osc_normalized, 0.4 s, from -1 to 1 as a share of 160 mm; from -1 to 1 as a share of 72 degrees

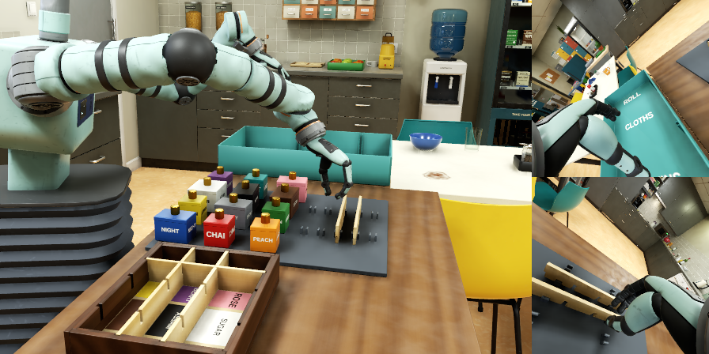R 635 -251 93, 0 -1 -100, 75 -67 1, 14, tips 13 26 105, 20 53 106, 5 52 105. L 565 243 240, 0 0 -100, -100 0 0, 81, tips 13 10 103, 18 -89 104, 3 -90 105. Base. Camera 357 -1286 438, 12 95 -28, 99 -12 1

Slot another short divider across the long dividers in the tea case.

[0.115, 0.103, -0.082, -0.001, 0.002, 0.237, 0.65, 0.000, 0.000, 0.000, 0.000, 0.000, 0.000, 0.000, 0.000, 0.000, 0.000, 0.000, 0.000, 0.000, 0.000, 0.000, -1.00, 0.000, 0.000, 0.000, 0.000, 0.000, 0.000, 0.000, 0.000, 0.000, 0.000, 0.000, 0.000]
